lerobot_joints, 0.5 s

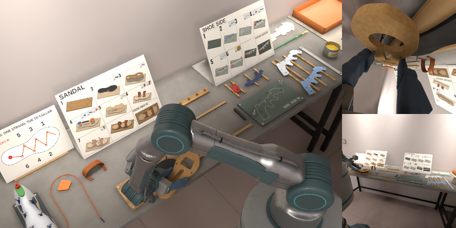R joints -61 64 102 121 -62 -11, 400 288 72, 50 -65 -57, 81 58 4, 58. Torso joints 301. Base. Camera -394 540 1354, 63 -20 -75, -30 -95 0
{"j1.pos": -61.2, "j2.pos": 63.9, "j3.pos": 102.3, "j4.pos": 121.5, "j5.pos": -61.6, "j6.pos": -11.2, "grip.pos": 64, "t1.pos": 300.7, "forward.pos": 0.0, "left.pos": 0.0, "turn_left.pos": 0.0}

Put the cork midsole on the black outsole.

{"j1.pos": -58.8, "j2.pos": 75.2, "j3.pos": 68.5, "j4.pos": 138.6, "j5.pos": -80.3, "j6.pos": -25.1, "grip.pos": 54, "t1.pos": 300.7, "forward.pos": 0.0, "left.pos": 0.0, "turn_left.pos": 0.0}
